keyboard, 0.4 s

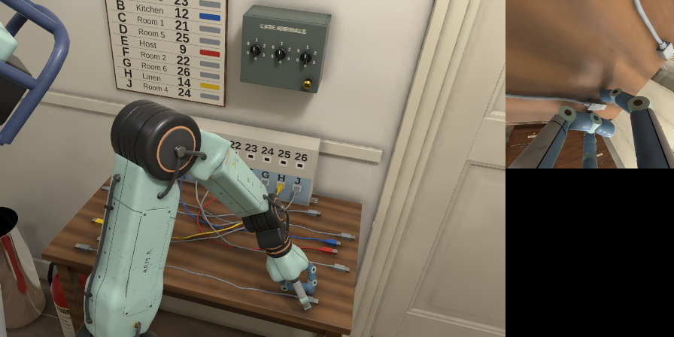R 163 832 683, 43 89 -12, 86 -45 -24, 35, tips 0 26 111, 22 13 146, -22 12 146. Base. Camera 843, 3 57 82, 100 -6 0

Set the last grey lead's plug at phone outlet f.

> x12 index -9 -5 -1 middle 9 -6 -1
